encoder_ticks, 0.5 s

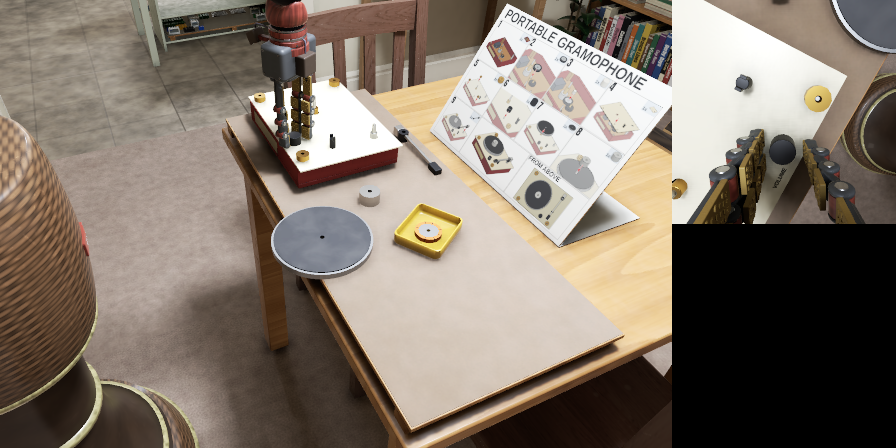R joints -9 24 37 85 0 34 70, 599 89 110, -1 0 -100, -88 -48 0, 38. Torso joints 254. Base. Camera 294 -766 658, 32 69 -65, 91 -42 0
1949,2324,2465,3020,2052,2431,2841,38,254,0,0,2048

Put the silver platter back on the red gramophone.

1950,2306,2457,3028,2051,2450,2842,26,254,0,0,2048
